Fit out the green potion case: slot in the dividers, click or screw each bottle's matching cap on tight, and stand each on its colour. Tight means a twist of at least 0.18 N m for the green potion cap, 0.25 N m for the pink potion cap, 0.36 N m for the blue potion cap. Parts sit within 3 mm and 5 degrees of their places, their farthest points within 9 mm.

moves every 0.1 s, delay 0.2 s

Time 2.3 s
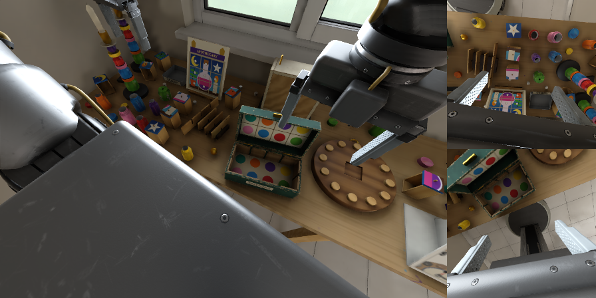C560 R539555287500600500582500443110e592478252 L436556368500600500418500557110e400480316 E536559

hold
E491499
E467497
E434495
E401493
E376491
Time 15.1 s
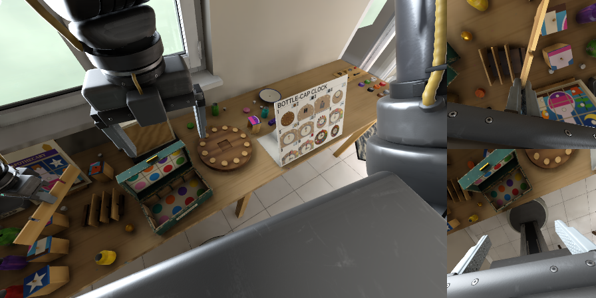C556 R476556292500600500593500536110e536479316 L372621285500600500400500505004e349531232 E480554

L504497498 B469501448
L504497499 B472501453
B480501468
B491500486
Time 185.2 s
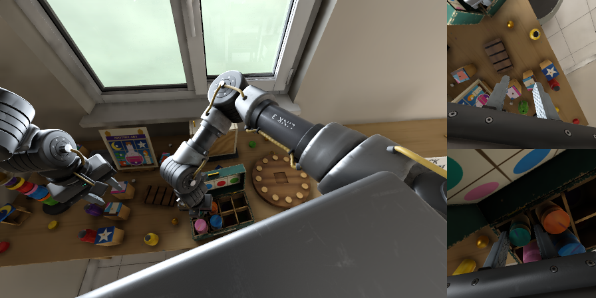C556 R476666291499600499600501501041e506564335 L421612287500600500436500423041e368520267 E480554

R501492500 L504497513500492500500
R501483500500500500500 L507496525500484500500
R501476500 L510496537500476500500e518496518
R501476500 L513499548500469500500e526490523
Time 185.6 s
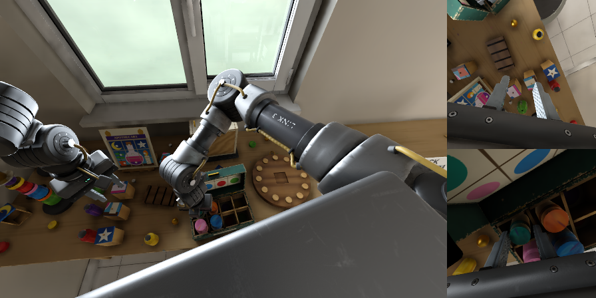C556 R477664291499600499600501501041e506563335 L421611290500600500442500418041e369519267 E480554

R500481501 L515502557500465500500e533493528
R500488500 L516504561501463500500
L517506562501461500500
R500498500 L516506562501461500500
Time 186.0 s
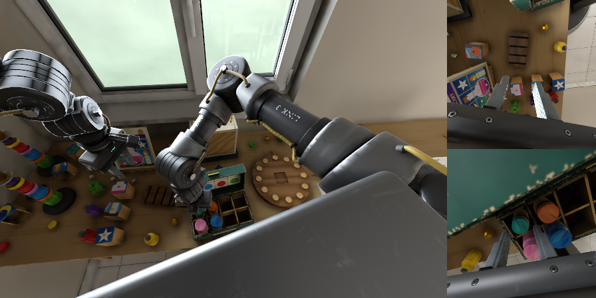C556 R476655291499600500600501501041e506556336 L426611310500600499482499402041e379517276 E480554

L516506562501461500500
L516505562501461500500
L517505562500461500500
L516507557500464500500e557513526
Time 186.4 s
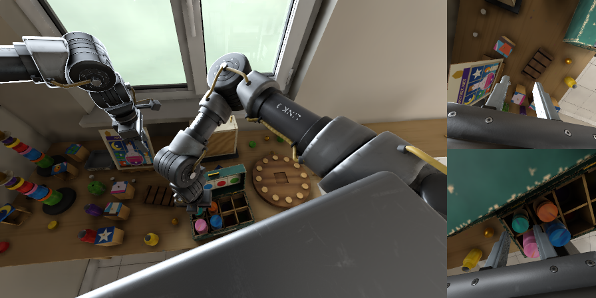C556 R477654291499600499600501501041e506555336 L432613335500600500536500407041e393522289 E480554

L514510550501468501500e555515521
L510510540502474501500e547518516
L507509527501481500500
L504505516501489500500
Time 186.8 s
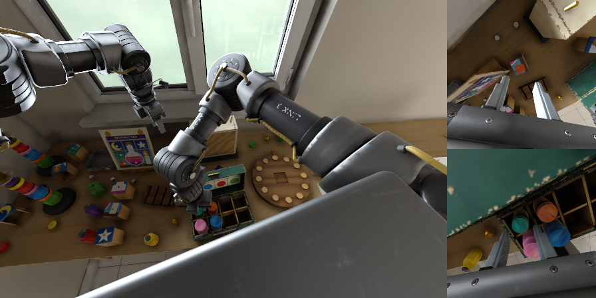C556 R477655291499600499600501501041e505555335 L437616357500600499575499434041e414529300 E480554

hold
hold
hold
L500500500
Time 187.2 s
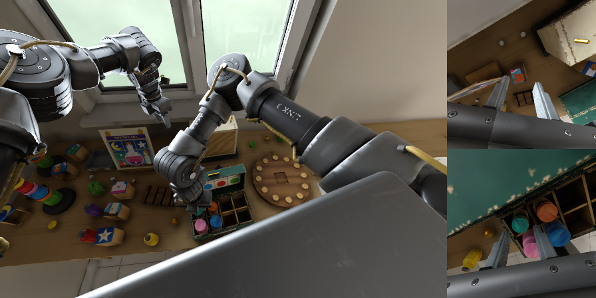C556 R477654291499600499600501501041e506555336 L439618363500600500584500445041e425534303 E480554

R501499500
R503492501500502500500
R506482503500505500503
R512469505500509500500
R517459508500513500504
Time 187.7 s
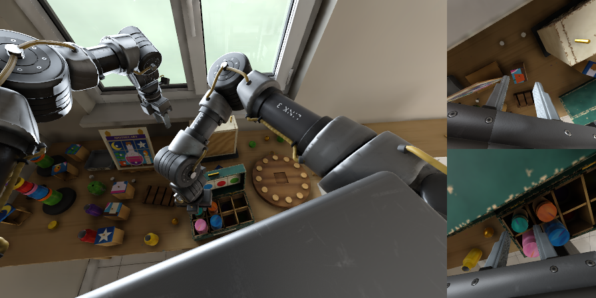C556 R477652291499600499600501499041e507552336 L439618363500600500584500445041e425534303 E480554

R522451512500516500500
R527449516499518499500
R532452523499519499500
R535458530500519499504e556458515
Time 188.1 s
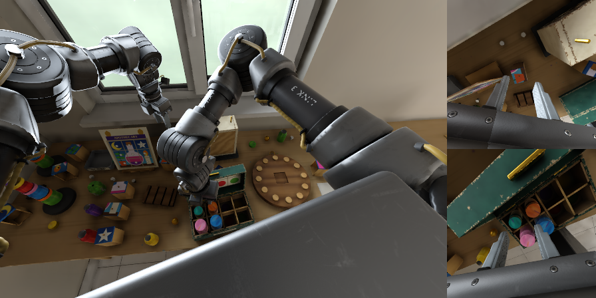C556 R485635295498600500598502480045e517536342 L439618363500600500584500445041e425534304 E480554

R539466537500520499500e564466513
R540475542500520499500e569476511
R540485546500519500500e573488509
R540492549500519500504e572496505
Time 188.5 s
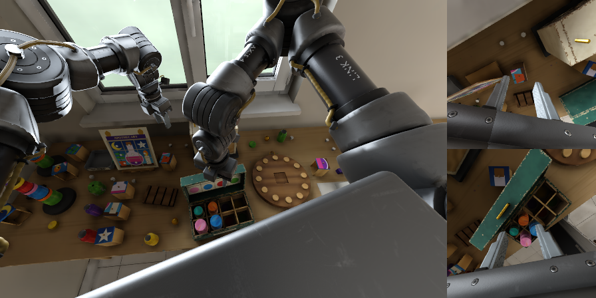C556 R497621306499600500591501458049e534524346 L439618363500600500584500445041e425534304 E480554

R538499551500519499500e566504503
R537504552500519499500e560509500
R536510552500519499500e552513498
R534515552500519500503e544515496
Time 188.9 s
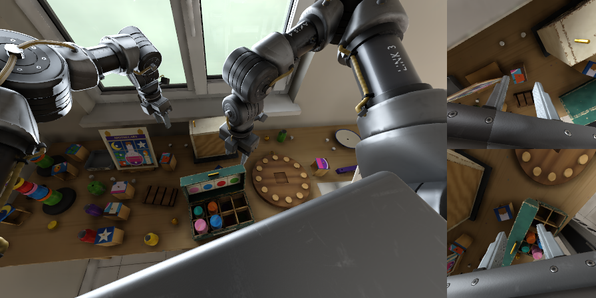C556 R514617329499600499574500432053e569523349 L439618363500600500584500445041e425534303 E480554

R532519551500519500500
R530523552501520499500
R527528550501519499500
R523533549501519499500
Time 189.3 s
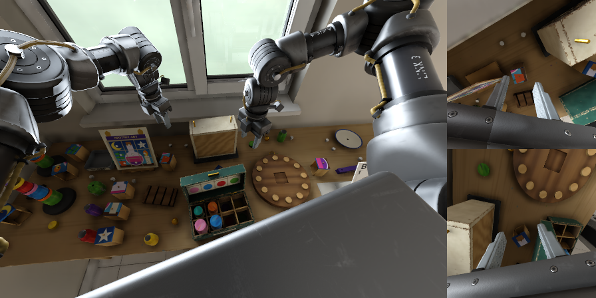C556 R527623350499600499553500415056e584530348 L439618363500600500584500445041e425534304 E480554

R519539547501519500500
R515544543501519500500
R510550539501519500500
R506552534501519500500
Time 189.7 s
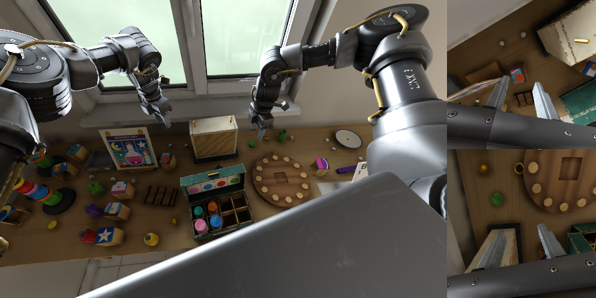C556 R536637369499600499528499404056e586541349 L439618363500600500584500445041e425534304 E480554

R503550528501517500500
R499543521501514500500
R498532514501510500500
R497522509501507500500
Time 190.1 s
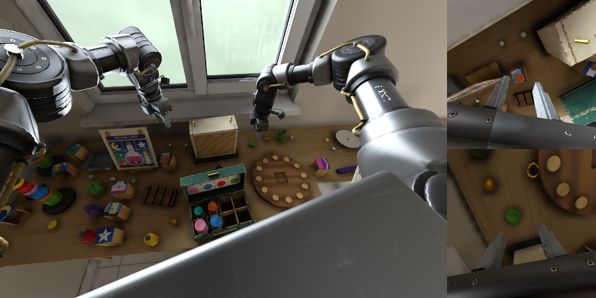C556 R539655381499600499506499400056e581552351 L439618363500600500584500445041e425534303 E480554

R497511505501504500500
hold
hold
hold
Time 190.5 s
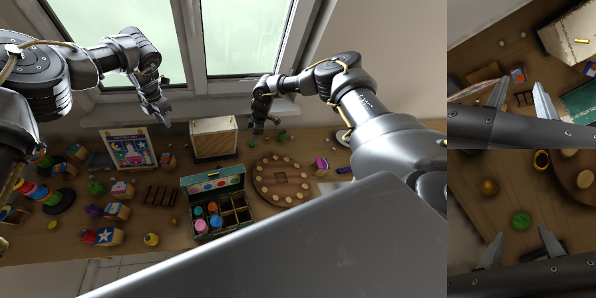C556 R539665386500600499494499400056e576560351 L439618363500600500584500445041e425534303 E480554

hold
hold
hold
R499500499
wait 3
R500510500
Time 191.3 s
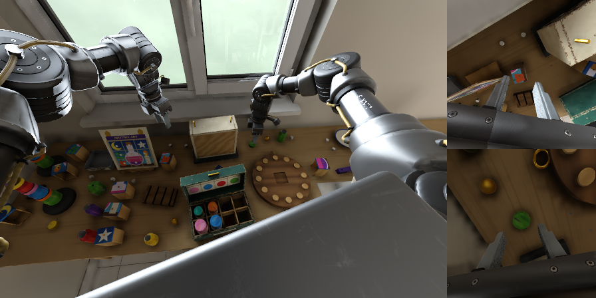C556 R539665386500600500494500400056e576560351 L439618363500600500584500445041e425534304 E480554

R500521500
R501531499
R500533500
R501528500
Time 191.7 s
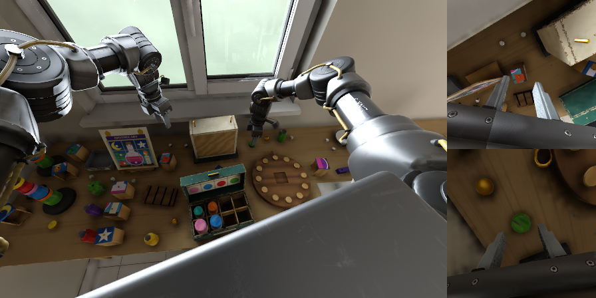C556 R538672386500600500494500400056e573565351 L439618363500600500584500445041e425534304 E480554

R500518500
R500508500
hold
R500500499
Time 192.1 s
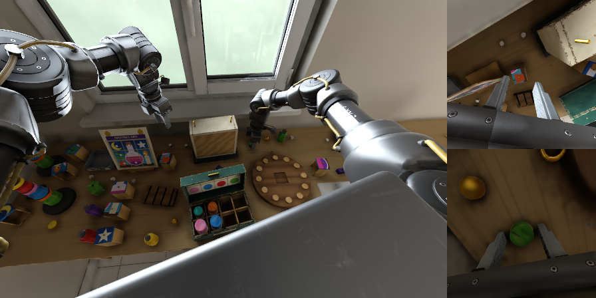C556 R539680386500600500494500400056e570571350 L439618363500600500584500445041e425534303 E480554

R500500499500500500460
R500500500500500500460
R500500500500500500460
R500500500500500500460
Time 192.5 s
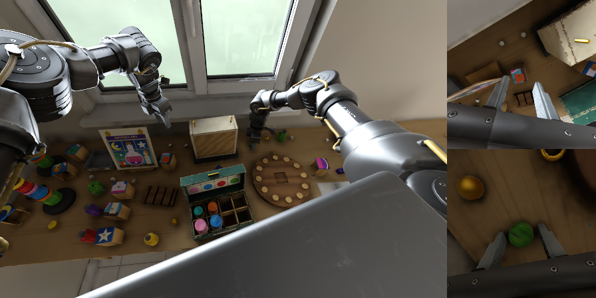C556 R539680386500600500494500400056e570571350 L439618363500600500584500445041e425534303 E480554

R500500500500500500461
hold
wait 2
R500490499
R500479499
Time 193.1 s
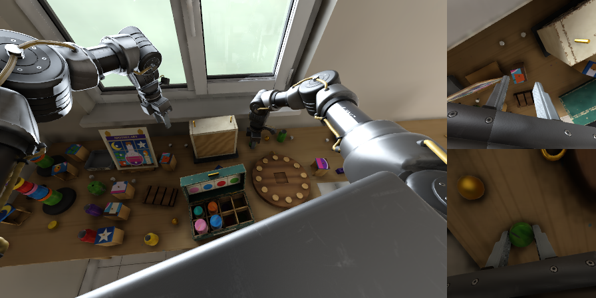C556 R539680386500600500494500400038e570571350 L439618363500600500584500445041e425534304 E480554

R500467500e509472504
R501462500500503499500e511471502
R502466499500509499500e511476501
R504475499500517500500e514488499
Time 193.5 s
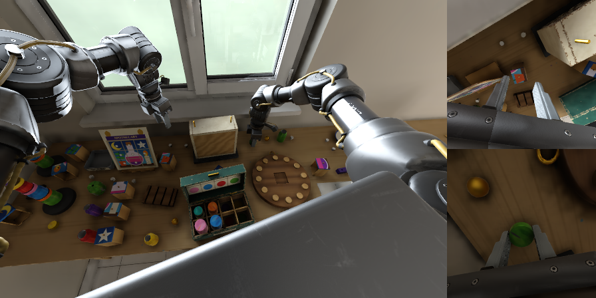C556 R539673386499600500494500400038e573565351 L439618363500600500584500445041e425534303 E480554

R507482500500526500500e514494498
R510486500500534500500e515497497
R512486499500542500500e517498496
R515486499500547500500e519499495
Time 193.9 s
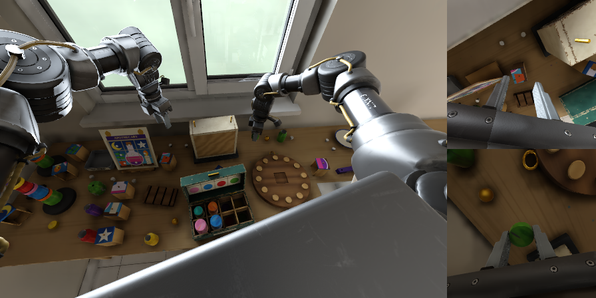C556 R541662386500600500473500404038e579559351 L439618363500600500584500445041e425534304 E480554

R517486500500550500500e518499495
R518488501500551500500e517500495
R519489502500551500500e517500494
R520491501500551500500
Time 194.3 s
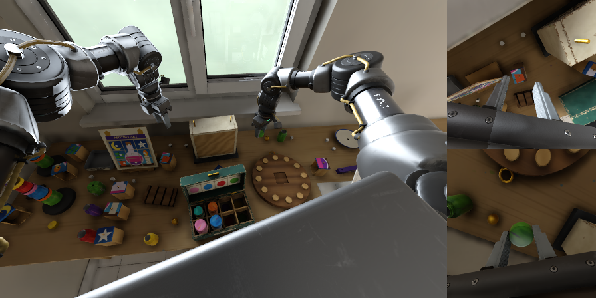C556 R546656386500600501421500438038e586558349 L439618363500600500584500445041e425534304 E480554

R520490502500551500500
R520491503500551500500
R520490504500550500500
R520491504500551500500e513498494
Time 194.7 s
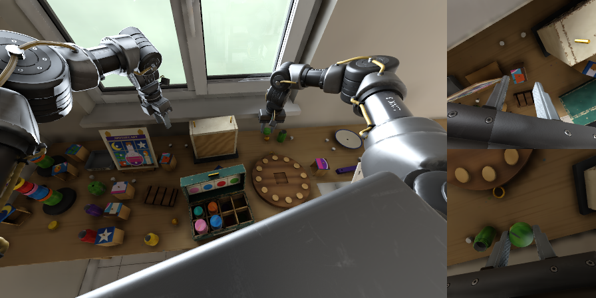C556 R554653386500600500400500506038e593559347 L439619363500600500584500445041e425534303 E480554

R520491505500552500500e510489496
R519491506500551500500e507488498
R519491506500551500500e506489499
R520492506500551500500e507491497
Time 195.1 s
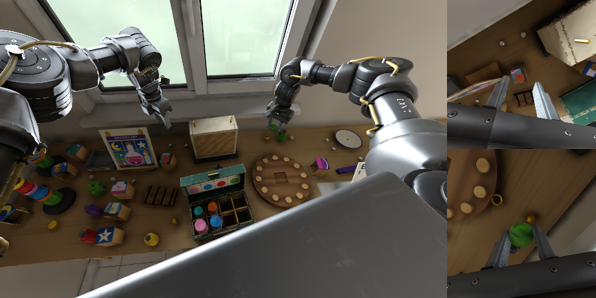C556 R562649388500600501428500569038e598558345 L439618363500600500584500445041e425534303 E480554

R520493507500551500500e506494497
R519495508500551500500e503495499
R519499508500550500500e503501498
R518501508500548500500e502504499
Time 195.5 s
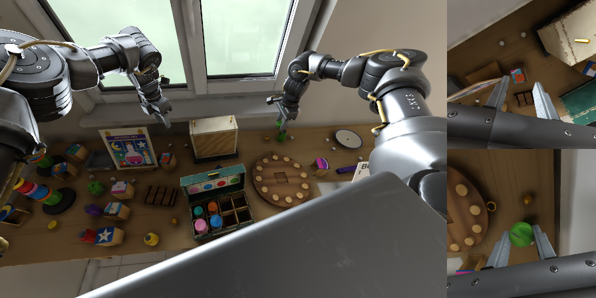C556 R570645391500600500491500600038e601554344 L439618363500600500584500445041e425534303 E480554

R515504507500542500500
R511505506501534500500
R508504504501525500500
R506503503500516500500
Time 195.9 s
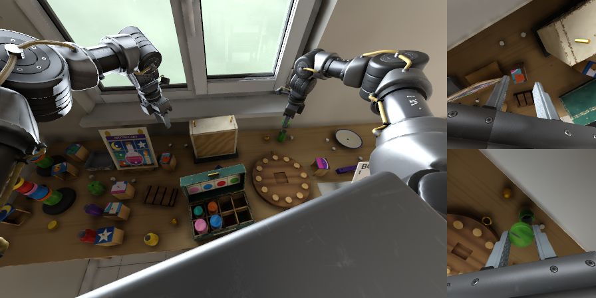C556 R577645395500600500554500584038e601555344 L439618363500600500584500445041e425534303 E480554

R503501502500508500500
hold
hold
R499508500503500503500
